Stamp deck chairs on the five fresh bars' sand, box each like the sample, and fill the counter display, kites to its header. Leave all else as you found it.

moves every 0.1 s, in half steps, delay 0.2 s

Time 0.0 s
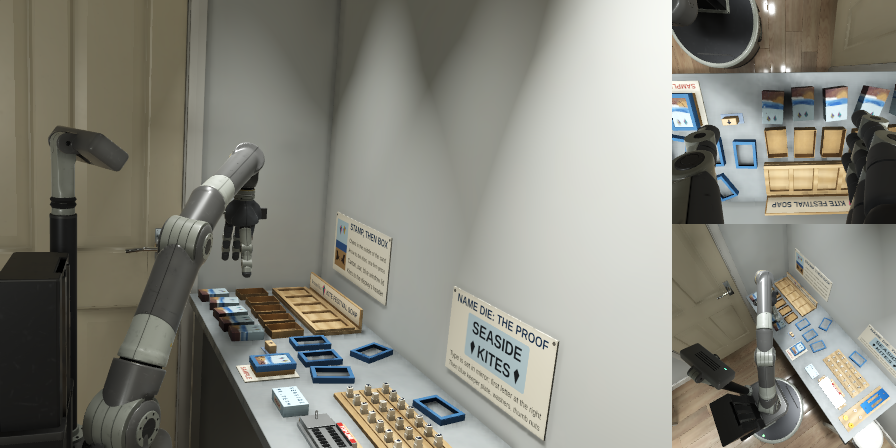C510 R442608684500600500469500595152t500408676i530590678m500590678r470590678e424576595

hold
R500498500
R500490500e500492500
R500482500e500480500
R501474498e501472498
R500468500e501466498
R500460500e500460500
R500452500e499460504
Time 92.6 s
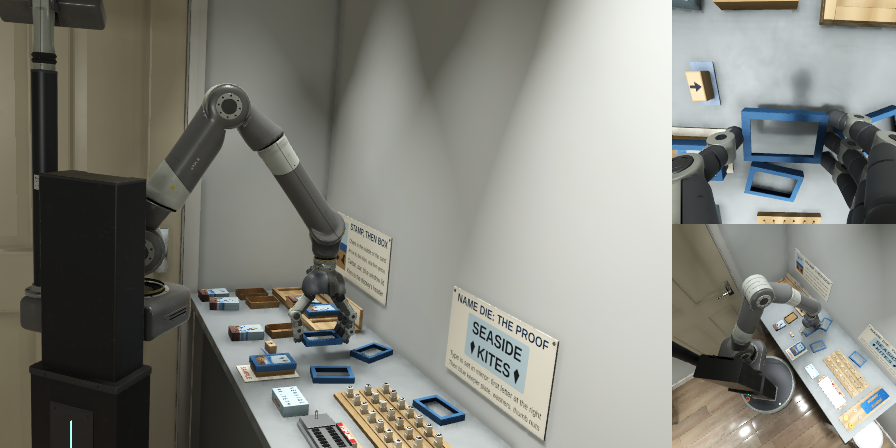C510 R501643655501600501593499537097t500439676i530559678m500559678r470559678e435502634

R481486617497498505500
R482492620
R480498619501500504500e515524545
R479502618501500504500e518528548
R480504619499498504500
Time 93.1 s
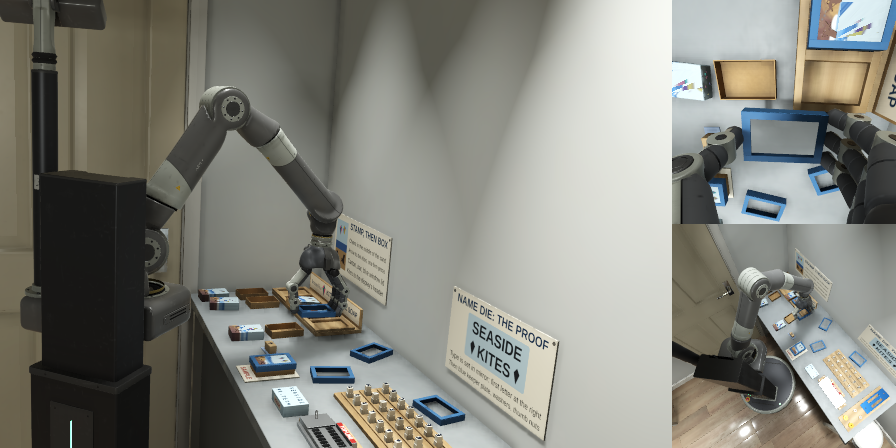C510 R496636687497600498593503538097t500439676i530559678m500559678r470559678e434504646

R480506619
R480510619499500502500
R481512615501500504500
R483512601
R486510583499498502500
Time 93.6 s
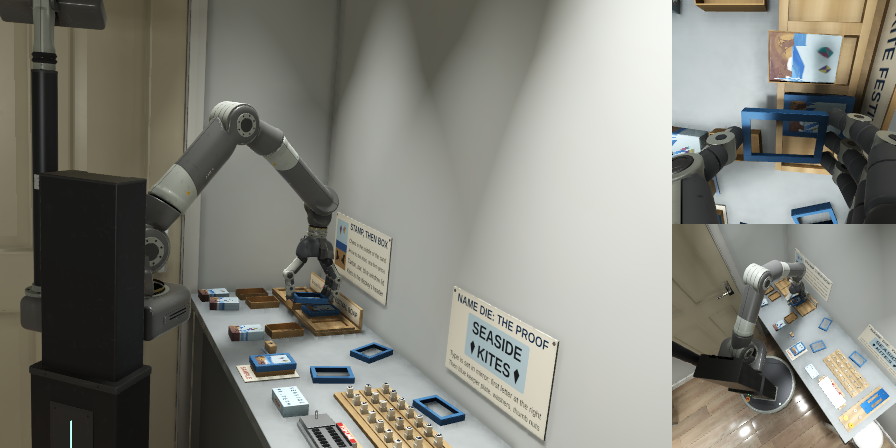C510 R490637720494600496592507538097t500439676i530559678m500559678r470559678e438514663

R491506558
R495506534502500501500
R498502514
hold
hold
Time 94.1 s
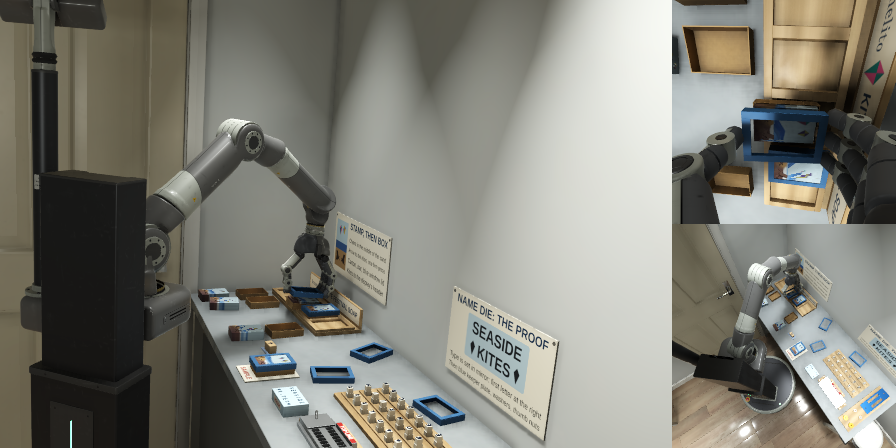C510 R486640740491600495592510539097t500439676i530559678m500559678r470559678e439524674

hold
hold
hold
R499506496507500498500
R496510491512500495500
R496510491
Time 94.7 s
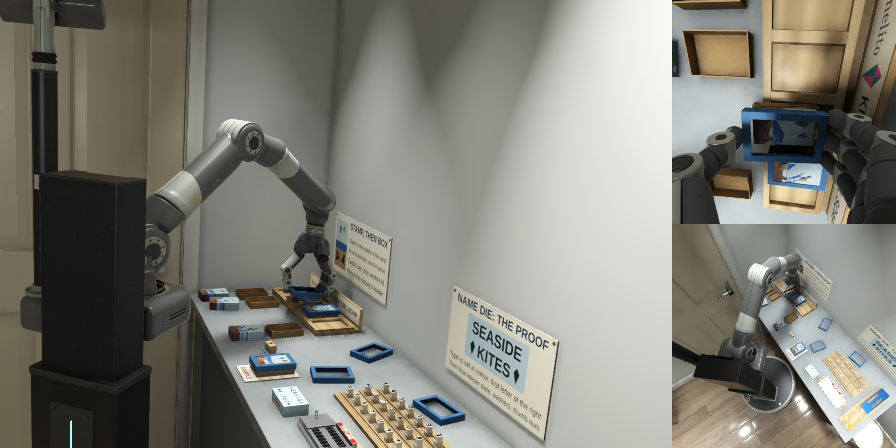C510 R486640741491600497592509539097t500439676i530559678m500559678r470559678e439524674

R499512498
R499518502
R499516502
R498512499502500501500
R500508500
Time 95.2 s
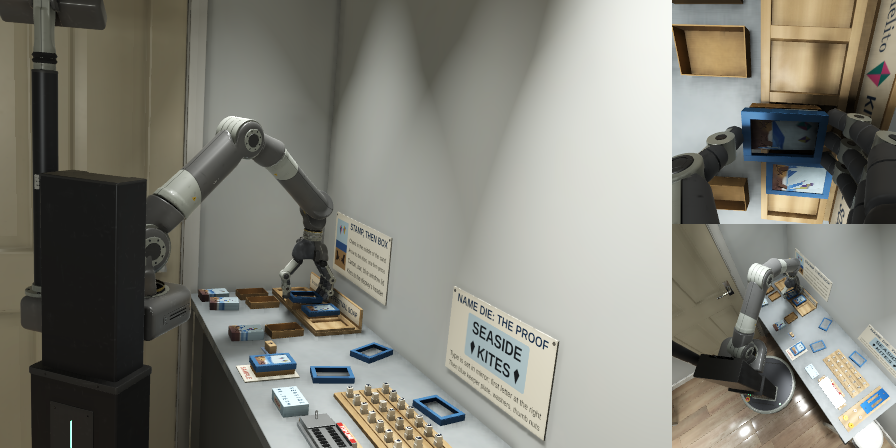C510 R486644740493600501592506539097t500439676i530559678m500559678r470559678e439522672

R502506501
R501502502
R503502503
R503504503498500499500
R503506503494500500500
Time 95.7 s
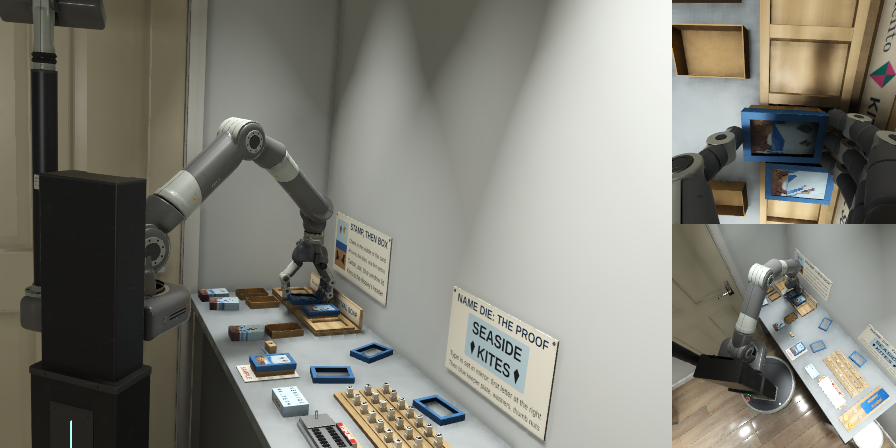C510 R486646740493600502592506539097t500439676i530559678m500559678r470559678e440523672

R499508502491498502500t500505500i500497500m500498500r500497500
R499508502493498502500t500502500i500499500m500499500r500499500
R500508500493500502500t500499500i500501500m500501500r500501500
Rt500498500i500502500m500502500r500502500
Rt500497500i500504500m500504500r500504500
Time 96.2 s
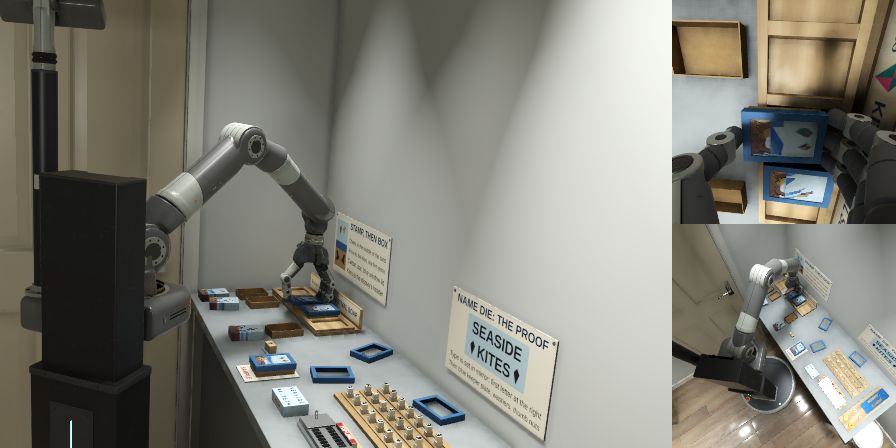C510 R486647740492600497591509539097t500439675i530559678m500559678r470559678e441526675

R500500500t500496500i500504500m500505500r500504500
Rt500496500i500504500m500503500
Ri500502500r500502500
R500496500501500496500
R498480499510500478500
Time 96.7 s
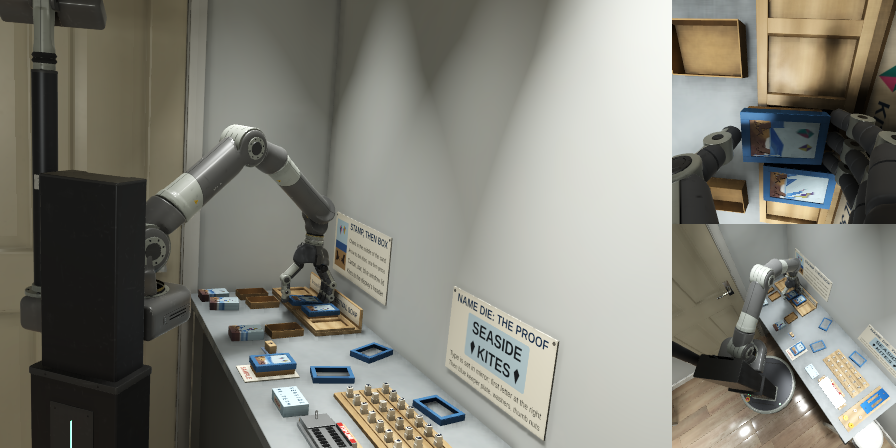C510 R486648740491599495591510539106t500434676i530564678m500564678r470563678e441528677

R494464500520500458500
R490456497524500449500
R494462498522500450500
R503478503516500465500
R511490507509500482500
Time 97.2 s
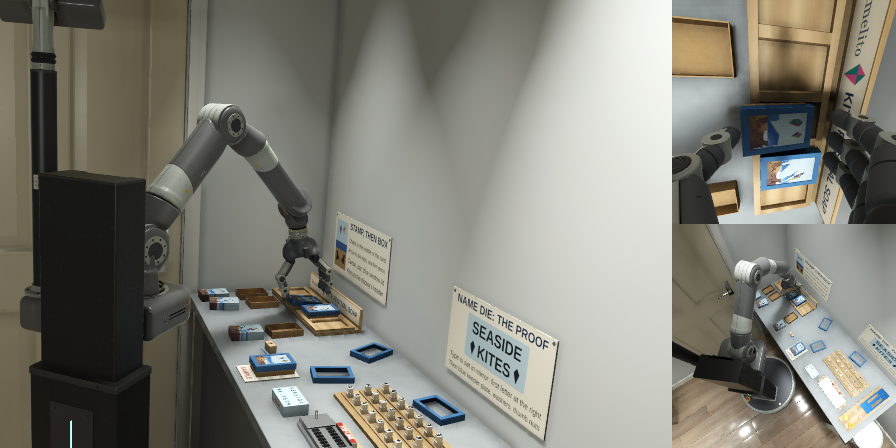C510 R486641740522597509589476538107t500433676i530564678m500564678r470564678e428514672

R517498507502500492500
R519502507
R512504507501500498500
R509504505
R510504503t500501501
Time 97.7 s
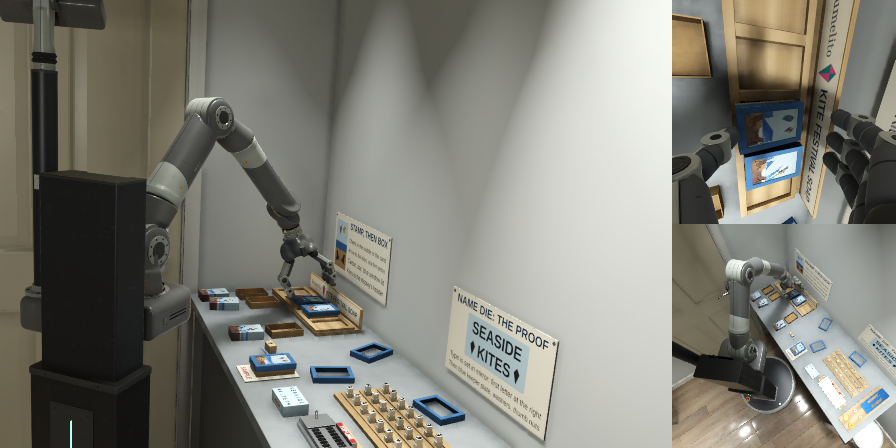C510 R490639742534593514585463536108t500433675i530564678m500564678r470564678e419511672

R508504502
hold
R502500501
hold
hold
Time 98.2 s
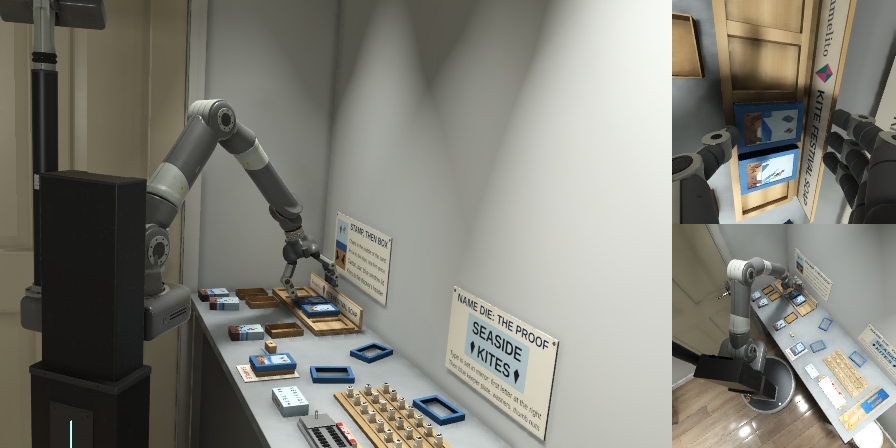C510 R492640743535593515585462536107t500433676i530564678m500564678r470564678e420512673

R498494499t500500499
R495486495500496500500
R489484480499486502500
R480488466497478505500
R466492447495466509500
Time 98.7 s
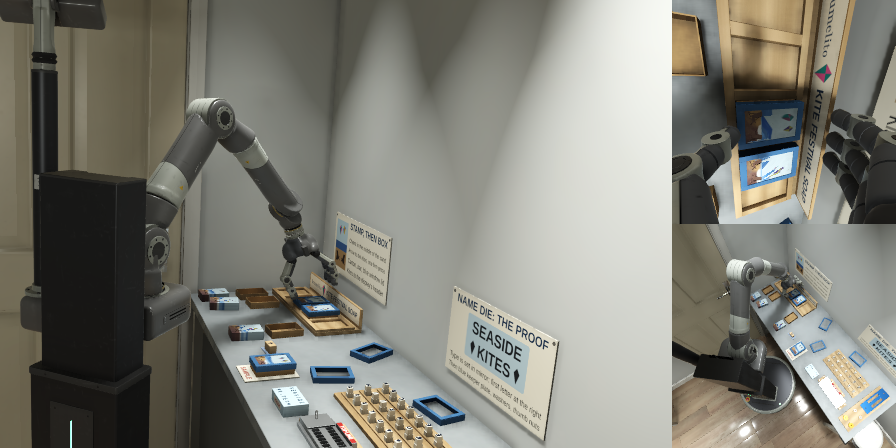C510 R491638742534593516584462539107t500433676i530564678m500564678r470564678e420511672

R458494433493456511500t500505500i500495500m500496500r500496500
R452496423493450511500t500512500i500487500m500488500r500488500
R449500420491448510500i500487500r500488500
R449504420489446510500t500509500i500487500m500488500r500488500
R448506422487446509500t500505500i500489500m500488500r500488500
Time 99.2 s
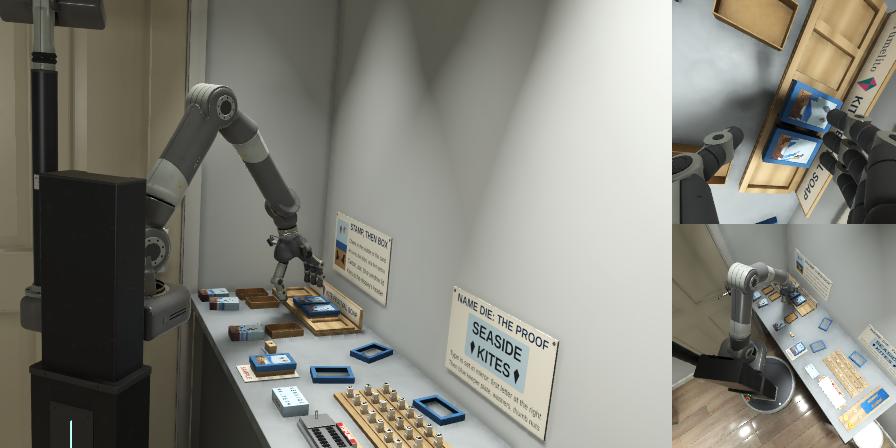C510 R480636725520596521566471570094t500440675i530556678m500557678r470557678e424503655

R449508420488446507500t500505500i500495500m500495500r500495500
R449510420488446507500t500506500i500496500m500495500r500495500e501488451
R447514421486448507500e499490458
R448518422484448504500t500505500
R448520424485448502500t500505500
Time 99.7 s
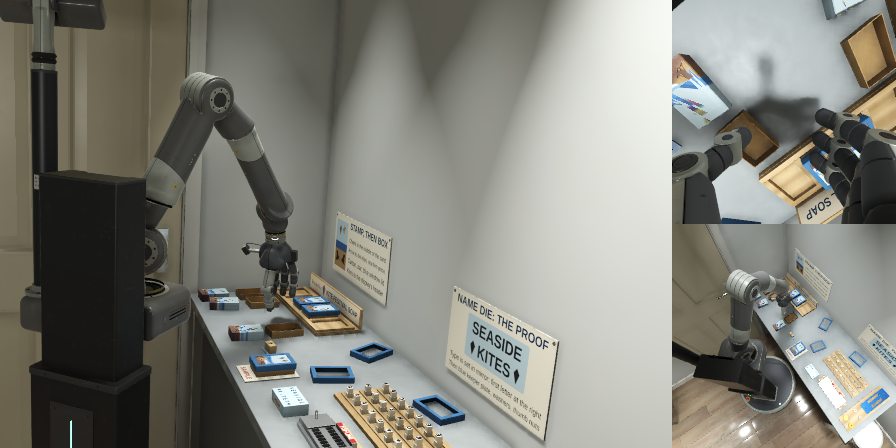C510 R466638703505599516523483596074t500449676i530545678m500545678r470545678e424497638

R449522426487448501500t500502500i500499500m500499500r500499500
R456522434487456501500t500504500i500497500m500497500r500497500
R463520445490464499500t500501500i500499500m500499500r500499500
R475516462492474500500t500504500i500498500m500498500r500498500
R485510477496486501500t500501500i500501500m500501500r500501500
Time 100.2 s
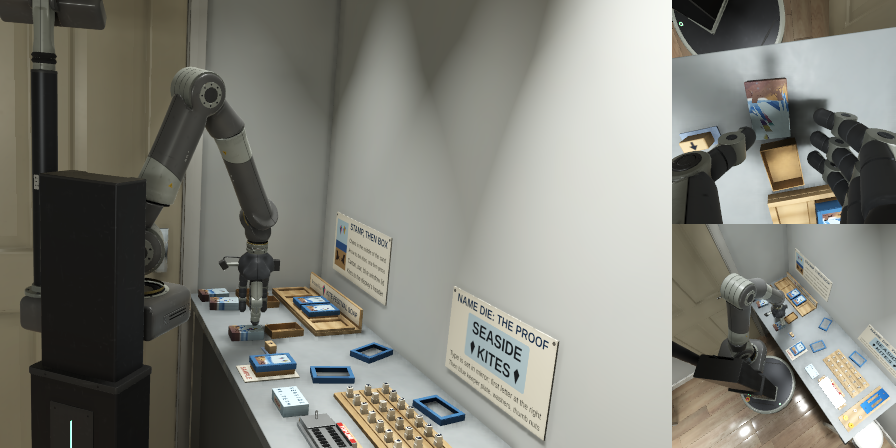C510 R452644683499600505477495597066t500453676i530543678m500543678r470543678e420495632

R494506490498494501500
Ri500501500
hold
hold
R498508501
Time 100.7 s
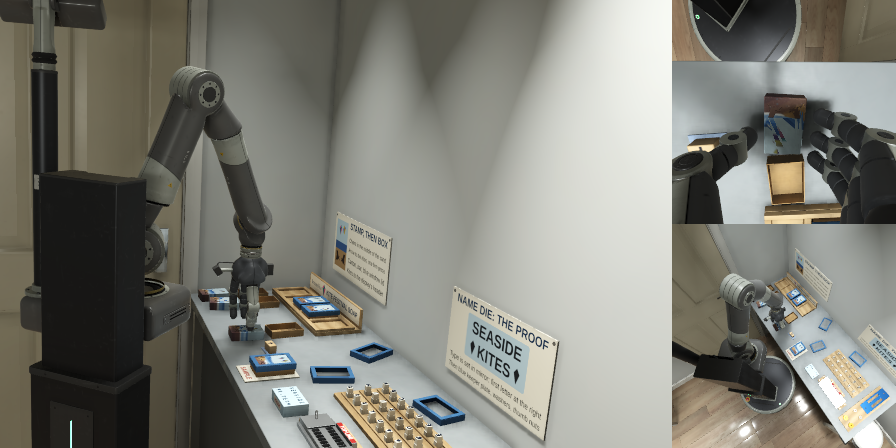C510 R449646679499600502467497594065t500455676i530543678m500543678r470543678e419495631

R497516503501502498500
R497520503
R498520501
R500522500
R500520500t500504500i500496500m500496500r500496500
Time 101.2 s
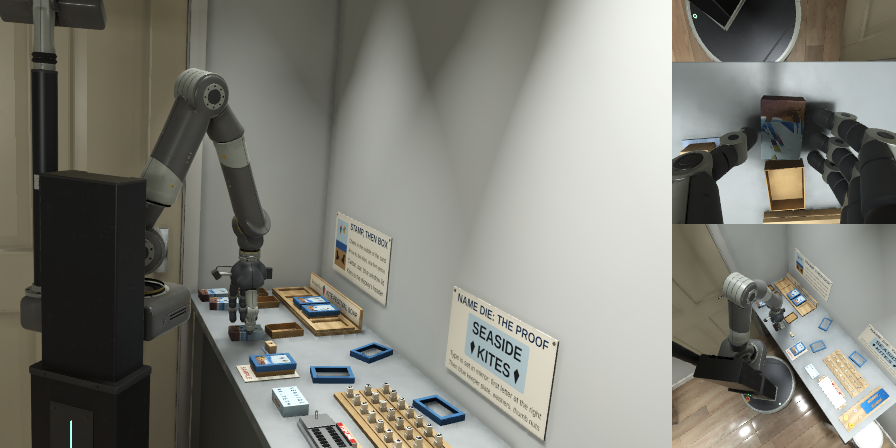C510 R449649679500600503468497595065t500455676i530543678m500543678r470543678e422496633

R500512500t500512500i500488500m500488500r500488500
R501506498t500503500i500499500m500498500r500498500
R500502500500500500500t500504499i500499499m500499499r500499499
Rt500506499i500500499m500499499r500499499
Rt500506499
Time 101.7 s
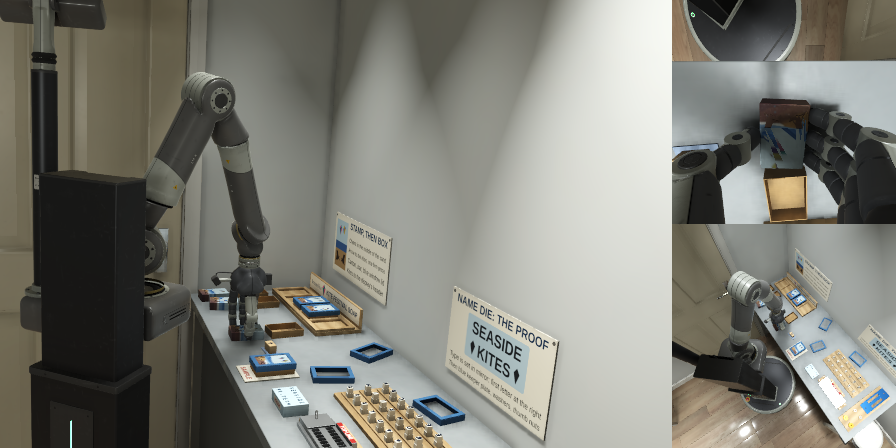C510 R449653679500600503468497595055t500459676i530538678m500538678r470538678e425497636

Rt500507499i500496500m500496500r500496500
Ri500495500m500495500r500495500
Rt500507499
Rm500495499
hold
R500498500m500496499
R500488500
R500474506
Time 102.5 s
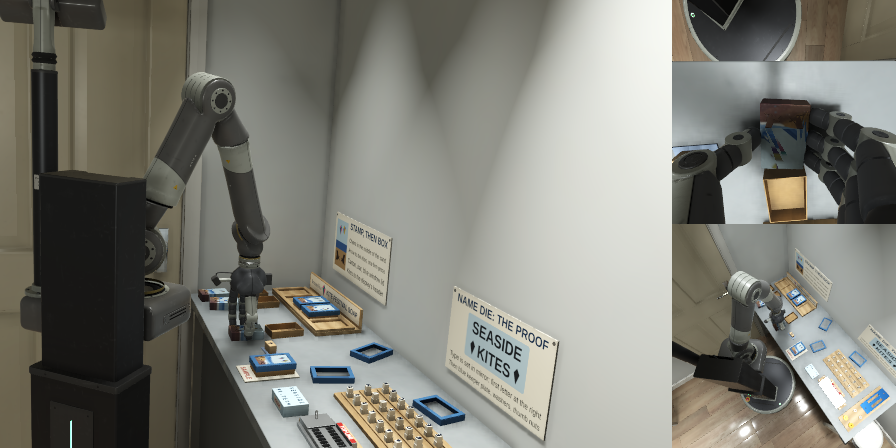C510 R449653679499600502468497595053t500461676i530537678m500537678r470537678e425497636

R501456525
R502446552500498500500
R506454585500496500500
R506468609499496502500
R507482620499496502500
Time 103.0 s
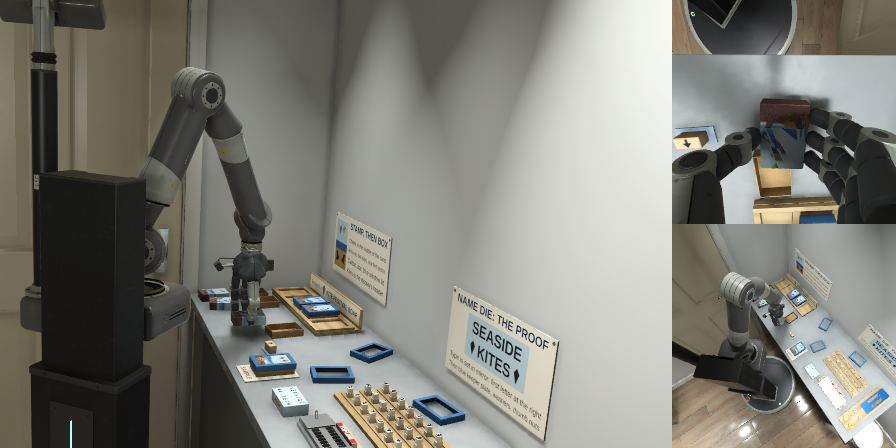C510 R449643688500600503467497594053t500461676i530537678m500537678r470537678e420495634

R509490622500496500500
R507498622501494498500
R507504622502494499500e542544567
R507508622502496501500
R508508618502496501500
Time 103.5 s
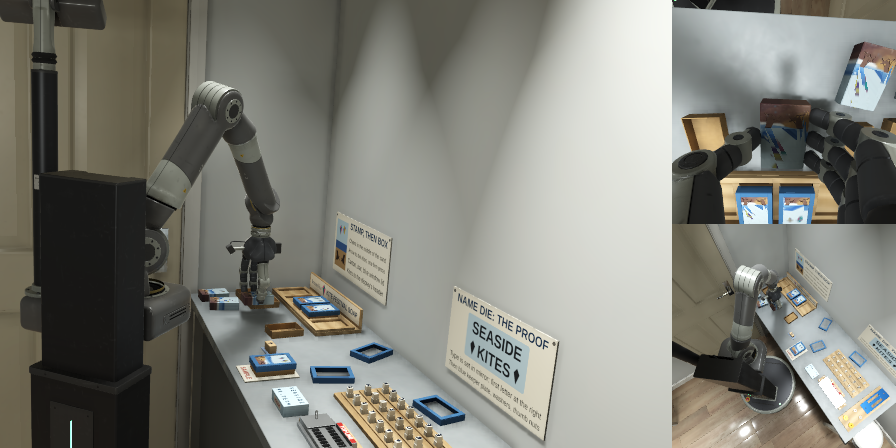C510 R451640721499600501463499593053t500461676i530537678m500537678r470537678e429502648

R506510607502496499500
R503510588502496499500
R503508559
R503504536
R502500517
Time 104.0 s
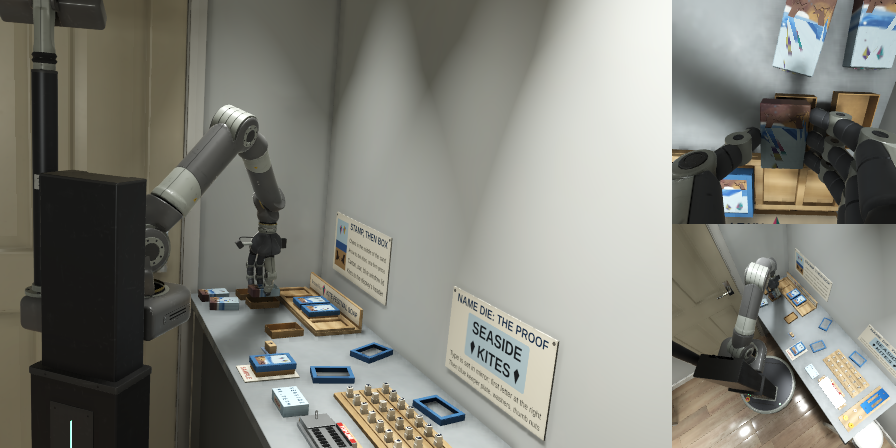C510 R453643750499600501460498591053t500461676i530537678m500537678r470537678e436517668

hold
hold
hold
R499502498
R495508497
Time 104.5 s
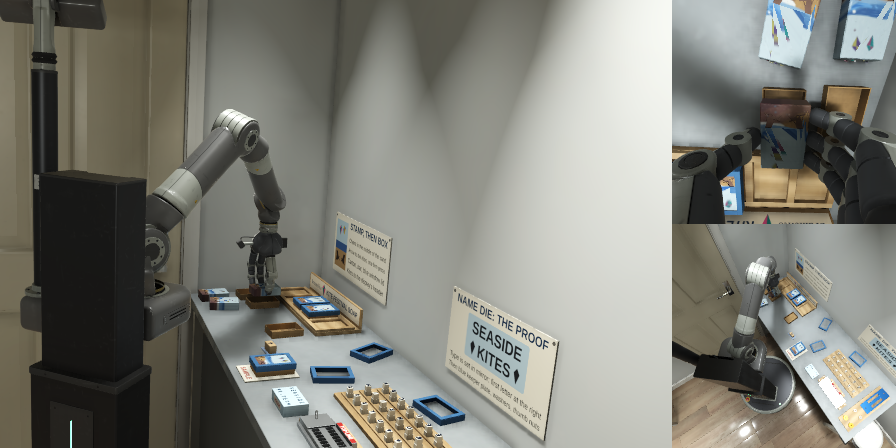C510 R453643753499600502460498591053t500461676i530537678m500537678r470537678e437519671

R495510495
R495510495
R497510497
R498512499
R500514500
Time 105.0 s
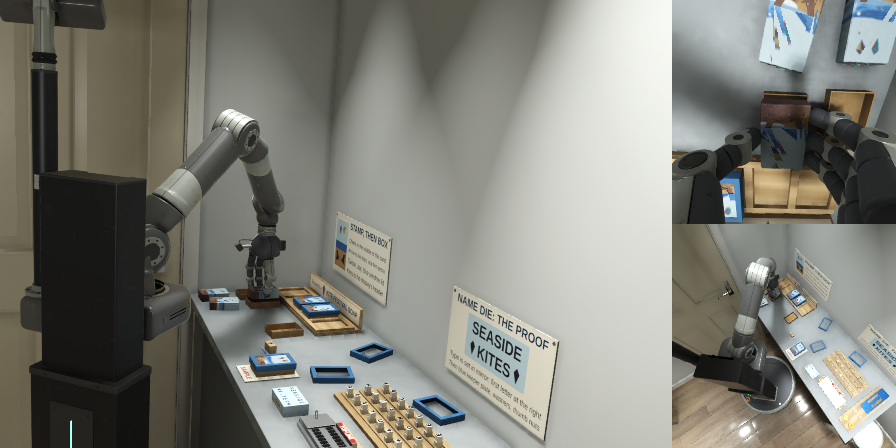C510 R452646752499600502460498591053t500461676i530537678m500537678r470537678e437519671

R500516500
R500518500
R500518500t500506499i500497499m500497499r500497499
R500512500t500502500i500499500m500499500r500499500
R500504500t500499500i500501500m500501500r500501500
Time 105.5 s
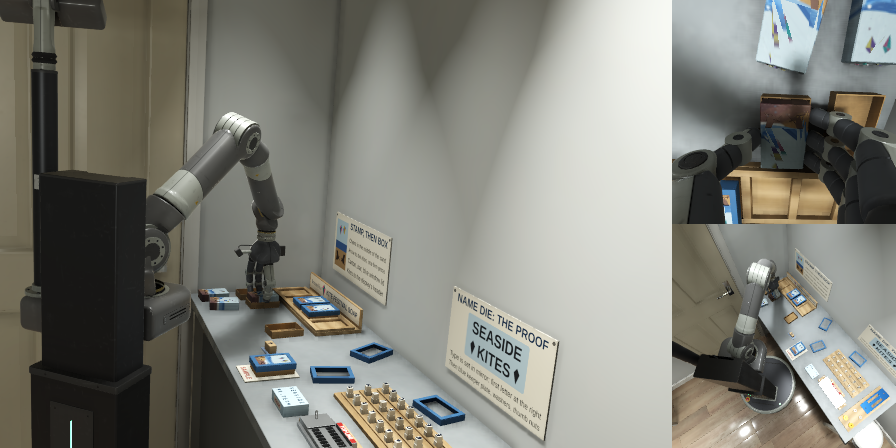C510 R452650752499600502460498591053t500461676i530537678m500537678r470537678e438521672

R498500499t500498500i500502500m500502500r500502500
Rt500497500i500504500m500504500r500504500
R500500500t500496500i500505500m500505500r500505500
Rt500494500i500505500m500506500r500506500
Ri500504500m500504500r500504500
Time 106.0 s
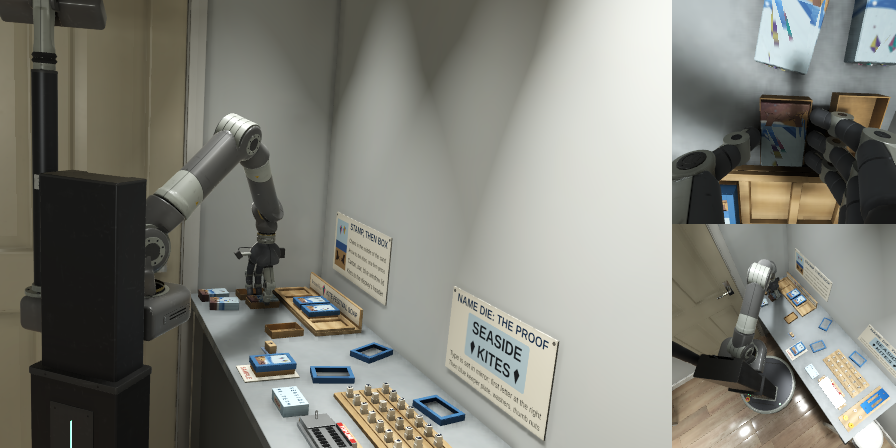C510 R452651752499600502460498591059t500458676i530540678m500540678r470540678e438522673

Rt500497500
R500502500
R498510499
R498516501t500504500i500496500m500496500r500496500
R499514502t500506500i500495500m500495500r500495500
